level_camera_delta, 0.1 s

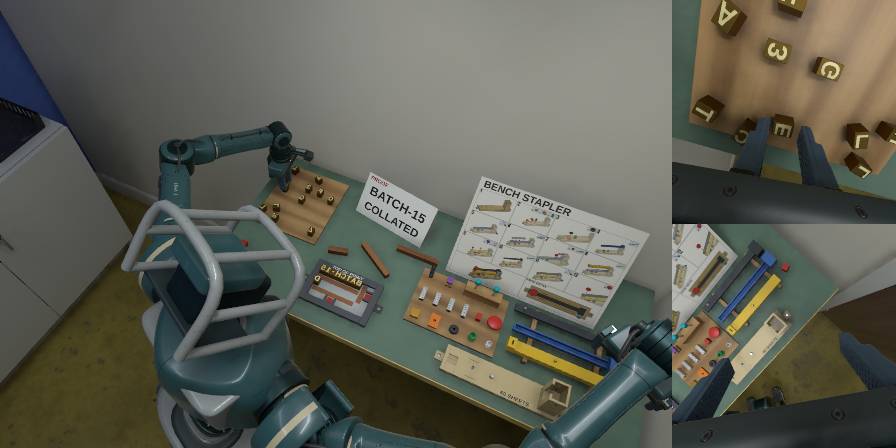R 512 819 274, 25 96 14, 48 1 -88, 110. L -156 1155 1004, 1 100 0, -34 1 -94, 30. Base. Camera 1203, 1 81 59, 100 -1 0

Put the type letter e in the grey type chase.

R500500500 L500510500 B500500500
